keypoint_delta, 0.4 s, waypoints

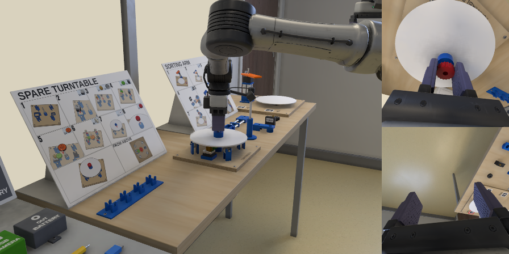R 618 42 1274, 0 100 0, -100 0 6, 94. L 87 318 1080, 0 100 0, -12 0 -99, 29. Base. Camera 1217, 0 29 96, 100 1 0

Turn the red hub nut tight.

L500501500501499528497499470 B500500500
